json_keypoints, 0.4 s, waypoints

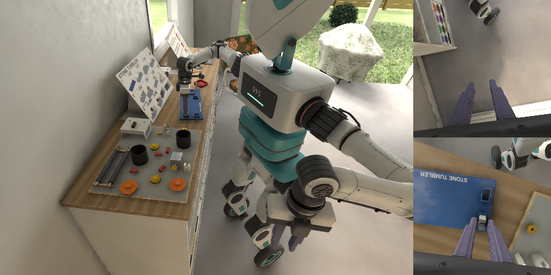R 270 -410 58, 1 0 -100, 38 93 0, 23. L 339 430 177, 0 0 -100, -82 57 0, 32. Base. Camera 643 587 750, -35 -68 -64, -90 44 2
{"right": {"points": [268.8, -409.3, 177.8, 262.2, -429.8, 57.8, 278.5, -389.8, 57.9]}, "left": {"points": [339.3, 429.8, 297.2, 317.6, 445.0, 177.3, 360.5, 414.8, 177.2]}, "base": [0.0, 0.0, 0.000]}

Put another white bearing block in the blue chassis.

{"right": {"points": [291.3, -398.4, 215.9, 281.8, -418.0, 95.9, 303.0, -380.3, 95.9]}, "left": {"points": [339.3, 429.7, 297.3, 317.6, 444.9, 177.3, 360.5, 414.7, 177.2]}, "base": [-0.1, 0.0, 0.000]}
